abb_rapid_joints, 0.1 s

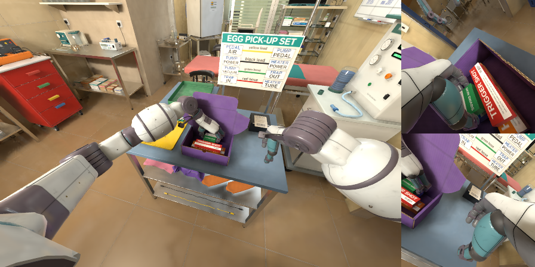R joints 72 48 -54 130 37 -94 63, 618 -142 178, 0 0 -100, 100 0 0, 60, tips 22 18 153, 30 98 155, 6 98 155. L joints 68 38 -47 92 80 -69 -62, 751 125 57, 25 -1 -97, 4 100 0, 68, tips 21 -13 153, 30 -102 155, 6 -102 155. Torso joints 488. Base. Head 16 44. Camera 190 23 636, 69 20 -69, 28 -96 0
T_ROB_R: MoveAbsJ [71.6,48.2,-54.1,130.0,37.2,-93.9,63.3], vmax, fine, tool0;
T_ROB_R: g_MoveTo 60.2;
T_ROB_R: Set_thumb [21.6,17.7,153.4];
T_ROB_R: Set_index [29.6,98.3,154.6];
T_ROB_R: Set_middle [5.9,98.2,154.5];
T_ROB_L: MoveAbsJ [67.6,38.1,-47.5,91.8,80.2,-68.6,-62.0], vmax, fine, tool0;
T_ROB_L: g_MoveTo 68.3;
T_ROB_L: Set_thumb [20.8,-13.1,153.0];
T_ROB_L: Set_index [29.8,-101.5,154.5];
T_ROB_L: Set_middle [5.8,-102.1,154.6];
Set_torso [487.6];
Set_base [0.0,0.0,0.0];
Set_head [16.1,44.0];

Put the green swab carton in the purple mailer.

T_ROB_R: MoveAbsJ [71.6,48.3,-54.1,130.1,37.2,-93.9,63.3], vmax, fine, tool0;
T_ROB_R: g_MoveTo 60.6;
T_ROB_R: Set_thumb [21.6,17.2,153.4];
T_ROB_R: Set_index [29.6,98.4,154.7];
T_ROB_R: Set_middle [5.9,97.9,154.5];
T_ROB_L: MoveAbsJ [68.3,38.3,-47.2,92.6,80.4,-69.5,-61.2], vmax, fine, tool0;
T_ROB_L: g_MoveTo 71.4;
T_ROB_L: Set_thumb [20.7,-11.1,153.0];
T_ROB_L: Set_index [29.8,-104.5,154.5];
T_ROB_L: Set_middle [5.8,-105.1,154.6];
Set_base [-0.1,0.1,0.0];
